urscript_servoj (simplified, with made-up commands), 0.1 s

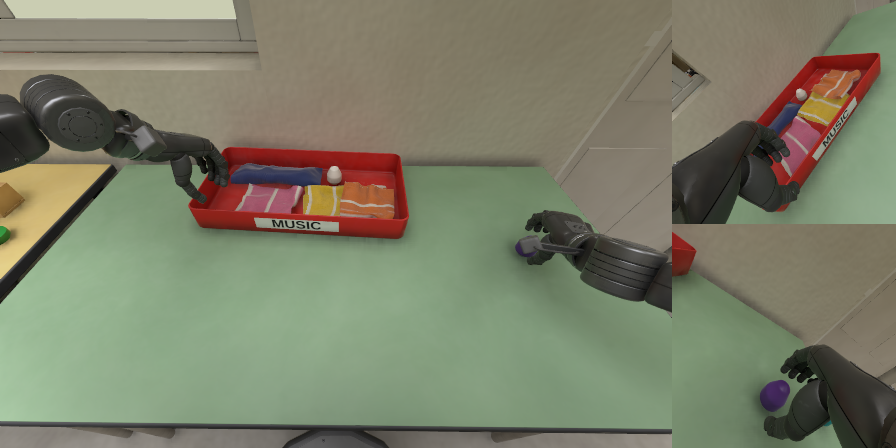R joints 102 82 -116 117 18 -50 88, 512 -427 50, 32 -11 -94, 90 -28 34, 63, tips 15 8 124, 21 86 125, 4 87 126, -12 87 122, -27 85 110. L joints 120 60 -109 103 95 -49 16, 545 239 177, 2 -8 -100, -88 47 -5, 35, tips 15 -22 124, 21 -72 125, 4 -72 125, -13 -73 122, -27 -75 109. Torso joints 209. Base. Head 0 40. Camera 139 0 515, 68 0 -73, 0 -100 0
right: servoj([1.7842, 1.4311, -2.0267, 2.0467, 0.3196, -0.8779, 1.5280])
right: rq_move(87)
right: set_thumb([0.015, 0.008, 0.124])
right: set_index([0.021, 0.086, 0.125])
right: set_middle([0.004, 0.087, 0.126])
right: set_ring([-0.012, 0.087, 0.122])
right: set_little([-0.027, 0.085, 0.110])
left: servoj([2.1009, 1.0515, -1.9069, 1.7899, 1.6545, -0.8533, 0.2720])
left: rq_move(161)
left: set_thumb([0.015, -0.022, 0.124])
left: set_index([0.021, -0.072, 0.125])
left: set_middle([0.004, -0.072, 0.125])
left: set_ring([-0.013, -0.073, 0.122])
left: set_little([-0.027, -0.075, 0.109])
set_torso([0.209])
set_base([0.000, 0.000, 0.0000])
set_head([0.0008, 0.6978])

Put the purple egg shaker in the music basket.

right: servoj([1.7560, 1.4176, -2.0319, 2.0311, 0.2815, -0.8667, 1.5665])
right: rq_move(109)
right: set_thumb([0.015, 0.013, 0.124])
right: set_index([0.021, 0.084, 0.125])
right: set_middle([0.004, 0.085, 0.126])
right: set_ring([-0.012, 0.085, 0.122])
right: set_little([-0.028, 0.087, 0.109])
left: set_thumb([0.015, -0.021, 0.124])
